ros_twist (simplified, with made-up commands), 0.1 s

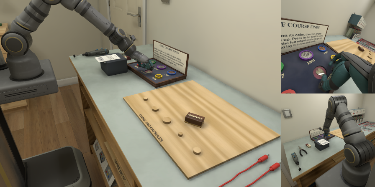R 600 -187 36, 39 17 -90, 39 -92 0, 19, tips 14 17 91, 14 61 92, 5 36 62. Base. Camera 144 -1049 456, 38 78 -50, 90 -44 0

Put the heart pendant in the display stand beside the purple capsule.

twist: {linear: {x: 0.000, y: 0.000, z: 0.000}, angular: {x: 0.00, y: 0.00, z: 0.00}}
gripper: {position: 0.019}
thumb: {thumb_x: 0.000, thumb_y: 0.000, thumb_z: 0.000}
index: {index_x: 0.000, index_y: 0.000, index_z: 0.000}
middle: {middle_x: 0.000, middle_y: 0.000, middle_z: 0.000}
cmd_vel: {linear: {x: 0.000, y: 0.000}, angular: {z: 0.00}}
